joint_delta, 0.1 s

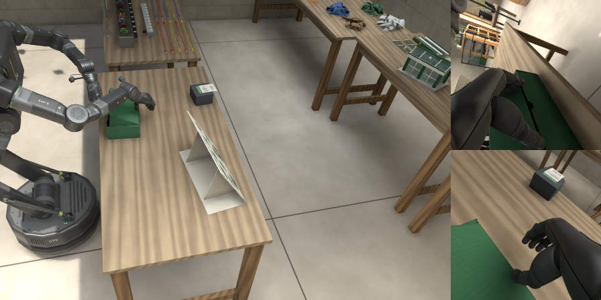R joints 60 16 -66 62 58 -51 24, 602 -14 102, -12 23 -96, 93 37 -3, 49, tips 15 16 125, 21 79 125, 4 79 125, -13 80 122, -28 82 109. L joints 51 41 -76 111 66 -42 -47, 397 25 105, 42 -14 -90, 21 98 -5, 96, tips 13 10 123, 21 -102 125, 4 -104 125, -13 -104 122, -28 -103 103. Torso joints 375. Base. Camera 454 -1591 1324, 28 66 -70, 95 -30 9

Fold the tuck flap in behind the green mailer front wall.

R491501495504490508507511t501489500i500500500m500500500l500499500 L496482509519390459603500t501499501i500498500m500500500r498502501l500500500 B500500500
